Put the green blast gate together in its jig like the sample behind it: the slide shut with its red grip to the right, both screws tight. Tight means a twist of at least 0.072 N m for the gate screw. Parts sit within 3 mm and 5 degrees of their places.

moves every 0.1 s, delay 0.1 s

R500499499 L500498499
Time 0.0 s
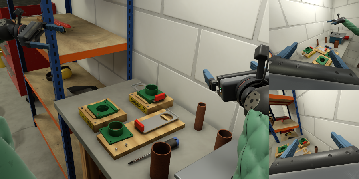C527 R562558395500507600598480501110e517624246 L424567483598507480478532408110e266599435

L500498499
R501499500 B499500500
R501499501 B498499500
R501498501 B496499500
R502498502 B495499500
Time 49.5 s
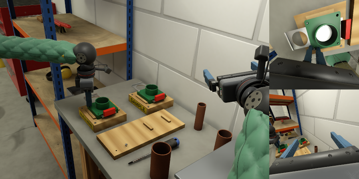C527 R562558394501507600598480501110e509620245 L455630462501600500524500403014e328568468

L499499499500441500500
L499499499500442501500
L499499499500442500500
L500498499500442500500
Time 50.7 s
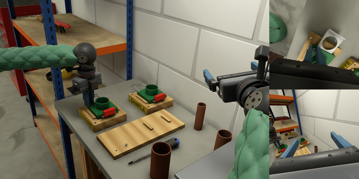C527 R562558394501507600598480501110e509620245 L455630462500600500564500577014e329583461

hold
L499499499500500500495
hold
L499499499500500500497
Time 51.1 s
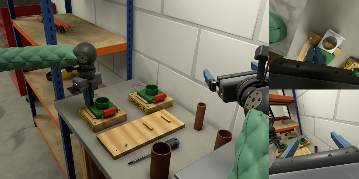C527 R562558394501507600598480501110e509620245 L455630462500600500564500577009e329584461

hold
L500499499500504500500
L500499499500523500500
L500499499500545500500
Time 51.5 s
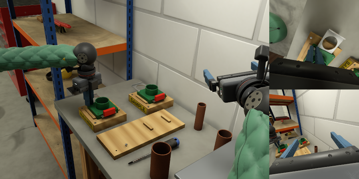C527 R562558394501507600598480501110e509620245 L455630462500600500565500576008e329583461

L499499500500556500500
L499499500500559500500
L500499500500559500500
L500499499500559500500
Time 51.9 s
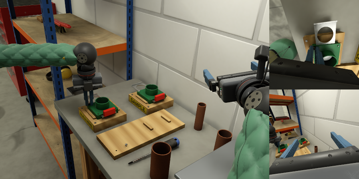C527 R562558394501507600598480501110e509620245 L455630462500600500600500503008e329576464

L500499499500557499500
L500499500500557499500
L500499500500558500500
L500499499501559500500
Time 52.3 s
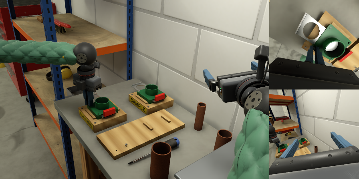C527 R562558394501507600598480501110e509620245 L455630462500600500577500437008e329573466

L500499499501559499500
L500499499500558499500
L500499499500559500500e507487505
L500499499500558500500
